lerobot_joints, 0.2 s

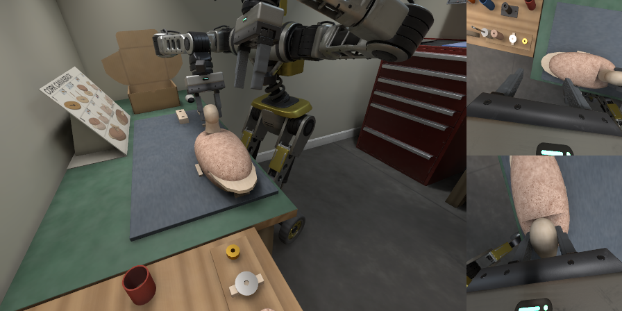R joints 92 9 -87 96 -94 74 18, 402 106 948, 12 32 -94, 94 -34 0, 44. L joints 102 65 -72 108 -93 105 20, 446 323 1089, 33 8 -94, -33 -92 -20, 80. Torso joints 363. Base. Camera 746 643 1197, -52 -66 -54, -76 65 -6
{"right_j1.pos": 91.9, "right_j2.pos": 8.6, "right_j3.pos": -87.0, "right_j4.pos": 96.4, "right_j5.pos": -93.9, "right_j6.pos": 74.3, "right_j7.pos": 18.2, "right_grip.pos": 40, "left_j1.pos": 102.5, "left_j2.pos": 64.7, "left_j3.pos": -71.7, "left_j4.pos": 107.9, "left_j5.pos": -92.7, "left_j6.pos": 105.4, "left_j7.pos": 19.8, "left_grip.pos": 73, "t1.pos": 363.2, "forward.pos": 0.0, "left.pos": 0.0, "turn_left.pos": 0.0}

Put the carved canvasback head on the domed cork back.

{"right_j1.pos": 91.5, "right_j2.pos": 8.7, "right_j3.pos": -87.4, "right_j4.pos": 96.5, "right_j5.pos": -94.4, "right_j6.pos": 73.8, "right_j7.pos": 18.2, "right_grip.pos": 36, "left_j1.pos": 102.5, "left_j2.pos": 64.7, "left_j3.pos": -71.7, "left_j4.pos": 107.9, "left_j5.pos": -92.7, "left_j6.pos": 105.4, "left_j7.pos": 19.8, "left_grip.pos": 73, "t1.pos": 363.2, "forward.pos": 0.0, "left.pos": 0.0, "turn_left.pos": 0.0}
